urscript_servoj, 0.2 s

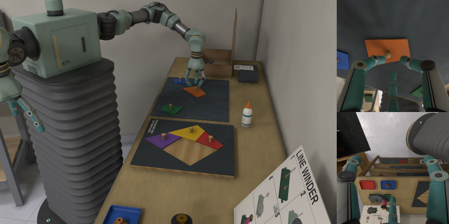R joints -13 126 12 122 -85 82 101, 355 -381 297, 0 0 -100, 0 100 0, 142, tips 0 -82 147, 71 41 147, -71 41 147. L joints 70 98 -94 98 -113 78 -23, 275 610 67, -1 0 -100, 100 -3 -1, 38, tips 0 27 147, 23 -13 146, -23 -14 147. Torso joints 390. Base. Camera 1135 -649 722, -56 67 -48, 77 64 -1
servoj([-0.2341, 2.1948, 0.2018, 2.1243, -1.4779, 1.4253, 1.7609]) # right
rq_move(0) # right
set_thumb([0.000, -0.082, 0.147]) # right
set_index([0.071, 0.041, 0.147]) # right
set_middle([-0.071, 0.041, 0.147]) # right
servoj([1.2177, 1.7065, -1.6431, 1.7145, -1.9642, 1.3591, -0.4076]) # left
rq_move(187) # left
set_thumb([0.000, 0.027, 0.147]) # left
set_index([0.023, -0.013, 0.146]) # left
set_middle([-0.023, -0.014, 0.147]) # left
set_torso([0.390])
set_base([0.000, 0.000, 0.0000])

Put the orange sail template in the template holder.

servoj([1.2083, 1.7120, -1.6675, 1.6569, -1.9257, 1.3097, -0.4958]) # left
rq_move(186) # left
set_middle([-0.023, -0.013, 0.147]) # left
set_base([0.000, 0.000, -0.0004])
